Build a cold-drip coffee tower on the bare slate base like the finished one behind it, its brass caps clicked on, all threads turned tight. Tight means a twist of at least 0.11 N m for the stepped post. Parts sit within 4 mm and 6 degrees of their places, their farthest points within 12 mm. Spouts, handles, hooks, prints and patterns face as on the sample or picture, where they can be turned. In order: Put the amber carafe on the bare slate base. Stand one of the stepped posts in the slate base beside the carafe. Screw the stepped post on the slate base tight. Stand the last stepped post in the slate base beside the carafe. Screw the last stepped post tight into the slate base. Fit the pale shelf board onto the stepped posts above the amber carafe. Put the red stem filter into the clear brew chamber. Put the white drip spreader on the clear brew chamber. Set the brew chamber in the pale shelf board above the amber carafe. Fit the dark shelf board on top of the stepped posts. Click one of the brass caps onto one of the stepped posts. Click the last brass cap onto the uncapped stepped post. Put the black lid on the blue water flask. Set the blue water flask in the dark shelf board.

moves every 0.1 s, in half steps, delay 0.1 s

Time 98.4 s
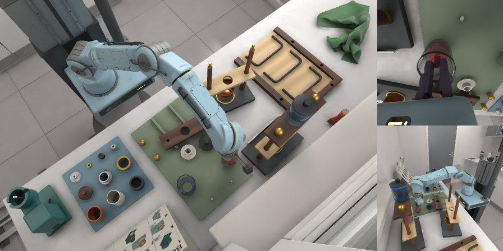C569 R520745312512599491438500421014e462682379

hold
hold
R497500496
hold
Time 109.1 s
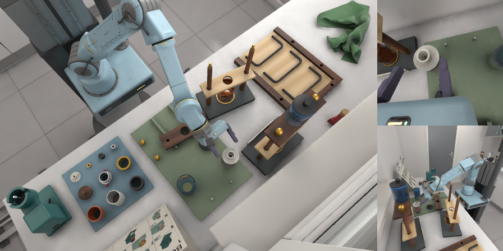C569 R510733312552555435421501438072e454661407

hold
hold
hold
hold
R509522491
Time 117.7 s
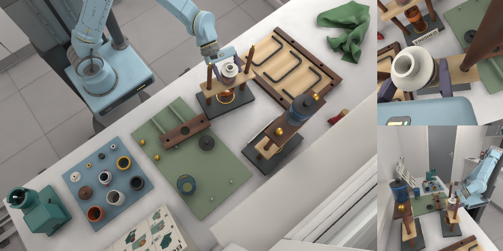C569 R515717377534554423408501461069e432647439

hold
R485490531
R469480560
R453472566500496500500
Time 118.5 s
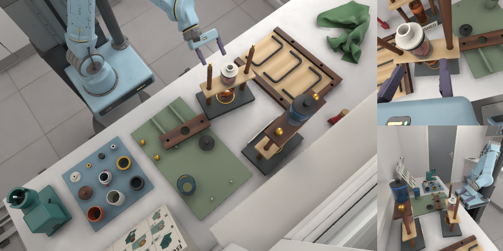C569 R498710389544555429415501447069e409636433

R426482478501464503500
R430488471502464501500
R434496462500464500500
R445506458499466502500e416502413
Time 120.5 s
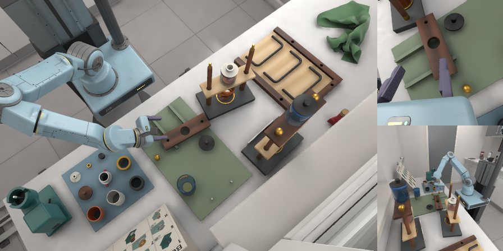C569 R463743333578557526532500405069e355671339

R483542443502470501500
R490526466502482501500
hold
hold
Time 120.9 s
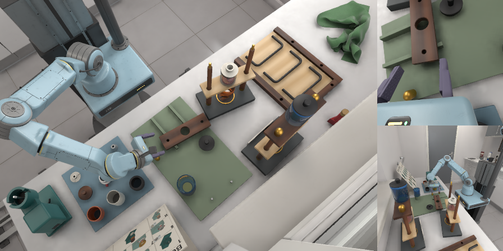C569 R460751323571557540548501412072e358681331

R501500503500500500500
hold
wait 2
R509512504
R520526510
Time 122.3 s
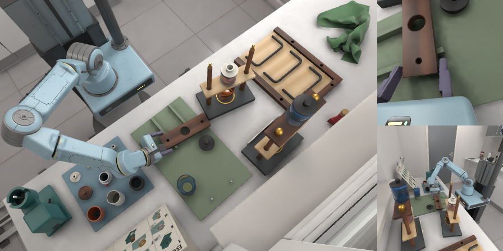C569 R466760327571557540548501413072e363687326

hold
R500500500500500500460
R500500500500500500460
R500500500500500500460
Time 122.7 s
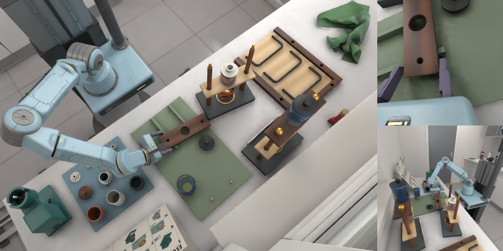C569 R466760328571557540548501412068e363686327

R500500500500500500490
R500500500500500500490
R500500500500500500490
hold
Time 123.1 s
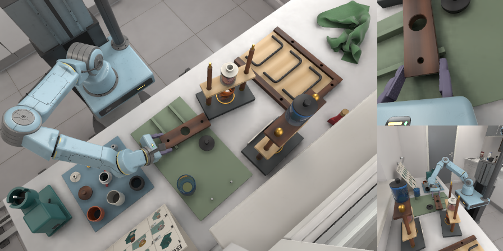C569 R466760328571557540548501412061e363686327

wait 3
R502474501
R506444501
R521426501
R539418503500502500500
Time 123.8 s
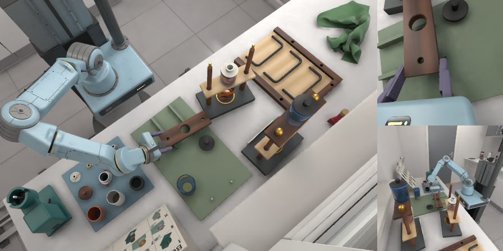C569 R468750328571558540548501412061e364680330

R551416505500504500500
R556416505
R556418505501504498500
R554418508
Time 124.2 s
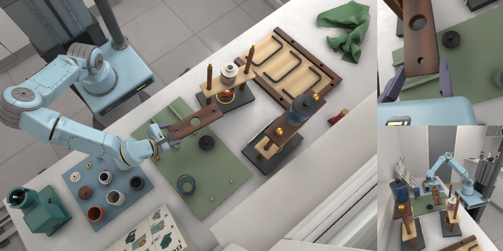C569 R479732328572558538546501411061e373669336

R550418515500504500500
R549418519
R545418526501504498500
R543416530
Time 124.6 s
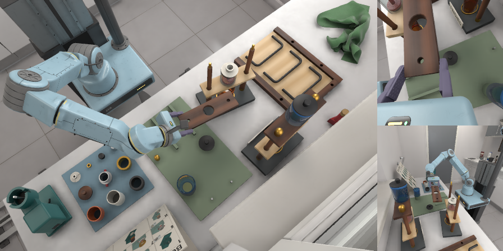C569 R490713332573558536543502410061e381660344

R538418536501502498500
R536418540500504500500
R535420543
R533422542498504499500
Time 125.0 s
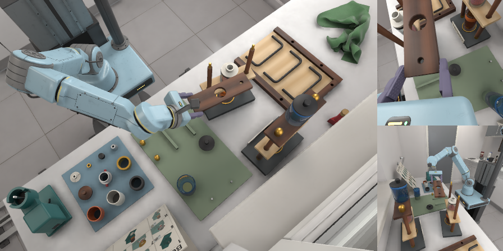C569 R497698340574558535541502409061e385653352

R528428538
R525436536501502498500
R515462520
R505488504
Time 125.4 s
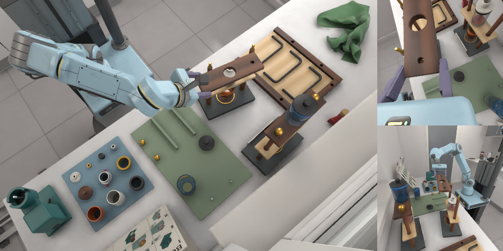C569 R503683348574558533540501408061e389646361

hold
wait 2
R500500500
R502500510
R504502529
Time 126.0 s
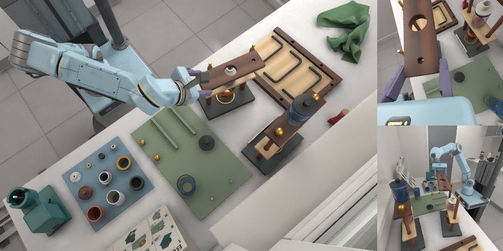C569 R503683348575558533540501408061e390646362

R507504541
R507506546
R507506546499500497500
R505506545
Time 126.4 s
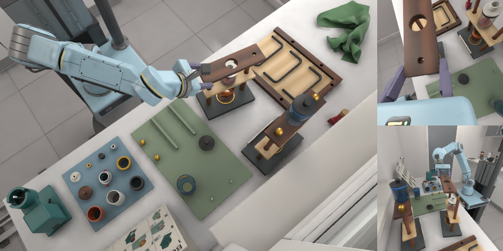C569 R504684356575558533540501408061e389643367

R506504543
R506504543
R504508533
R503514517
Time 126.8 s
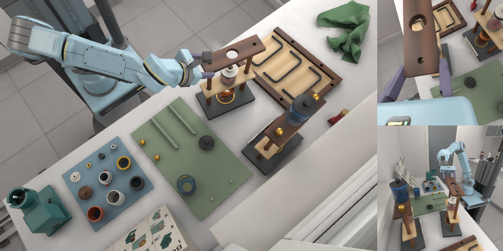C569 R506685366575557532540500408061e390641370

R502516501
R500518500
R500518500
R500518500
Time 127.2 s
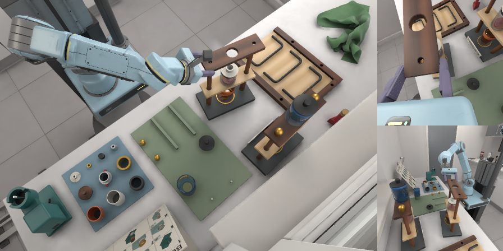C569 R506688367575557533540500408061e390642369

R498518499
R500518500
R500514500
hold
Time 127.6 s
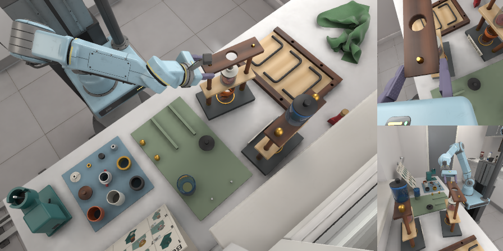C569 R506692367575557532539500408061e390643367

hold
R500502500497500501511
hold
hold
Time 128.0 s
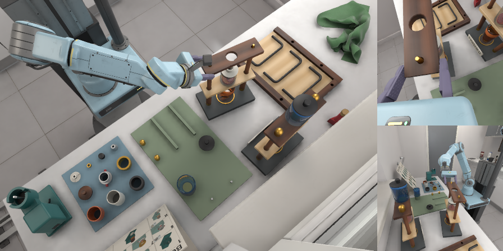C569 R506693367575557532539500408062e390643367

hold
R502500496
R503500493
R504500491
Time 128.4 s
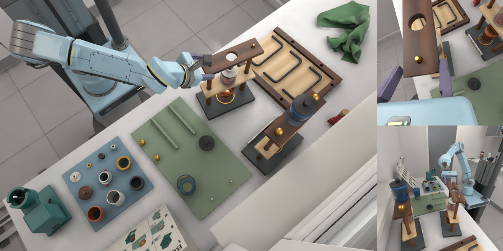C569 R506693366575558532540500408072e391643367

hold
hold
hold
R468492487
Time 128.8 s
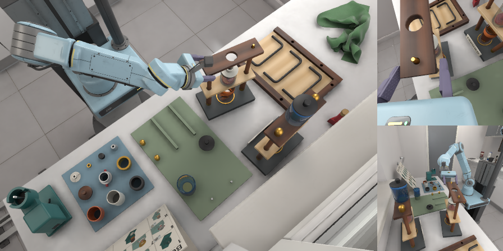C569 R506693365575558532540500408072e391644366

R437484474500502500500
R416490466
R415508464502504501500
R418532463501510503500e432504503
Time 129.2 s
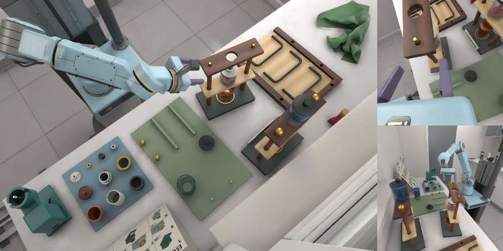C569 R495691361576558531538499408072e381642368

R422552464501514503500
R429566468501516503500
R433572468500518504500
R433572468500518504500
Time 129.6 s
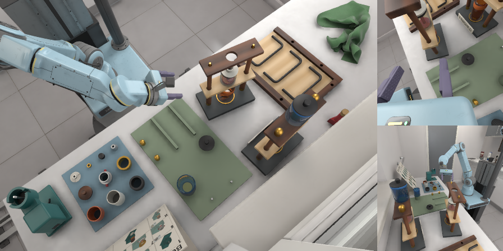C569 R478701353577558524530501405072e367644368

R433572468500516504500
R435572469500516504500
R436572471500516504500
R432572470500516504500
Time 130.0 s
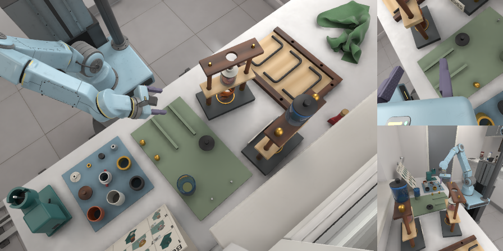C569 R462718346578561513516501401072e354649364

R433572468500516504490
R433572468500518504500
R433572468501518503481
R435570469499516502500
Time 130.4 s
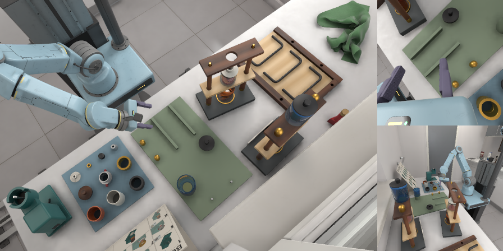C569 R450732340578563505505502400064e346654360

R433572468500516504490
R436568471500516504500
R443560475500514504500
R468536484501508503500
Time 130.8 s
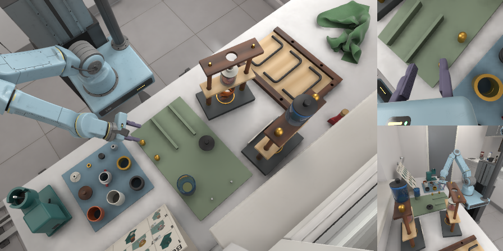C569 R434749333576564494491502400043e333666355

R489512495
hold
hold
R512514499
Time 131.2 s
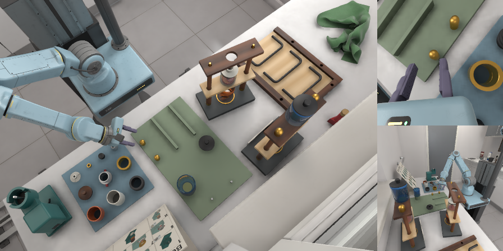C569 R431752332575565493489502401043e333667355

R523526498
R527528495
R523526498
R521524499
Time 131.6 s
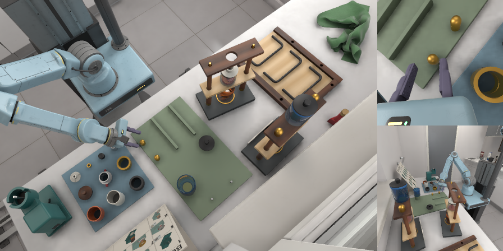C569 R435756331575565493489502401043e335671349

R519522498
R512512503
R504504506
R501500507
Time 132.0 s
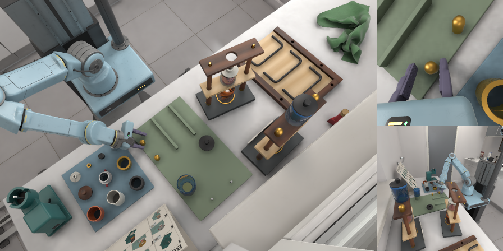C569 R439761332575565493489502401043e337676343

hold
hold
R499500502500500500460
R500500500500500500460
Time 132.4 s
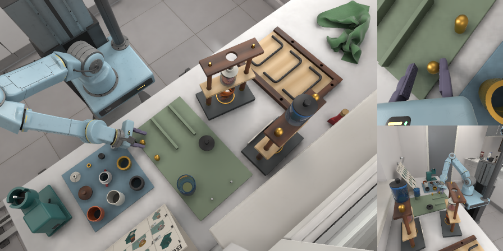C569 R439761332575565493489502401043e337676343

R500500500500500500460
R500500500500500500463
hold
hold
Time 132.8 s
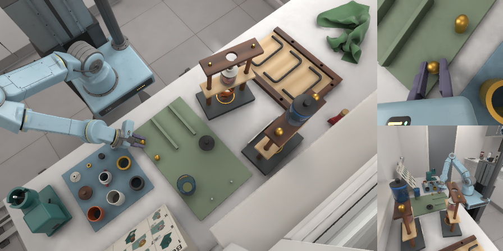C569 R439761332575565493489502401021e337676343

hold
hold
R502470501
R506440505
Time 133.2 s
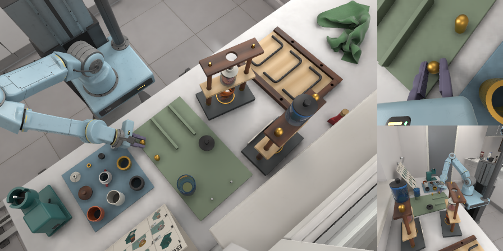C569 R439759332575565493489502401020e338674345

R520422518
R535416528498496499500
R544412537498494499500
R547414540500494500500
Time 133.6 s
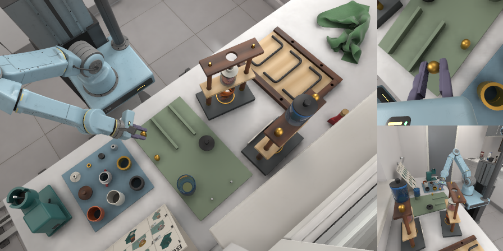C569 R444743337575565494491501400020e342661354

R549414541500494500500
R549416541501494498500e539444567
R549414541501494498500e537450571
R545416540500494500500e538454574
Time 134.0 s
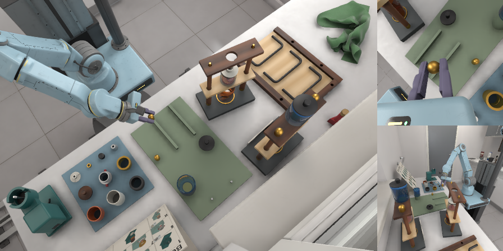C569 R455724345576565497495502400020e352646370

R547416540500494500500e539458576
R548416539
R548416539499496497500
R549414541499494497500
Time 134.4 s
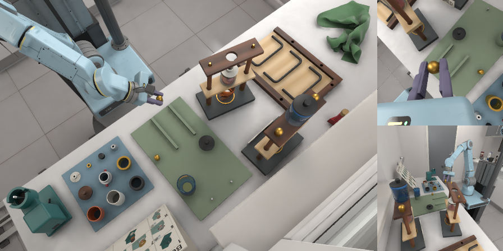C569 R465706354576565499498501400020e361637387

R550416540500494500500
R553420541500494500500
R561426543500494500500e535490528
R570436543501494498500
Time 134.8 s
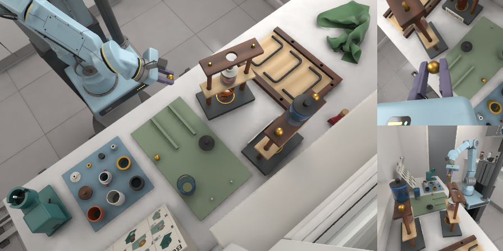C569 R478686364576565503503501400020e371632401

R579452543501494498500
R586464542500494500500
R594478541498494499500
R597492538498494499500
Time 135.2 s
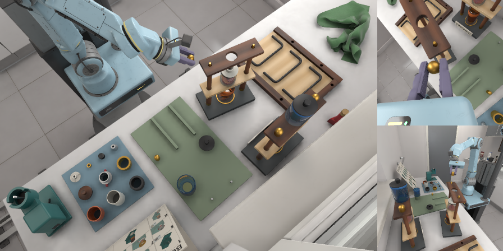C569 R494678372575565506507501400020e383631407

R597502538501494498500
R599506534501494498500e611524551
R597506533500494500500e605530544
R598508536500494500500e597534533
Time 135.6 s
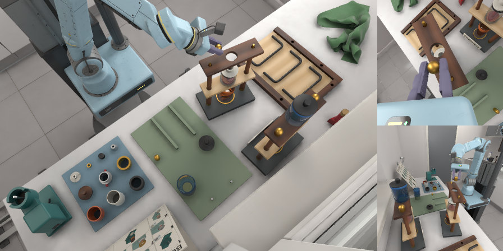C569 R515677380575565509511501401020e407634419

R589506532499496497500
R576506526499496497500
R543504516
R513500504
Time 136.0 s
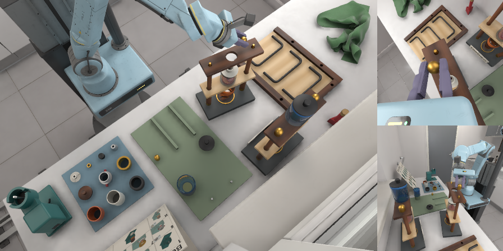C569 R534679387575565512515501401020e427642425

R498496499
hold
R503502499
R514504502
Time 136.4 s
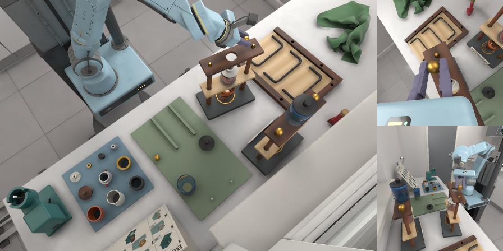C569 R534679386576564512515501401020e427642425

R529510505
R535512506
R531510504
R519514502
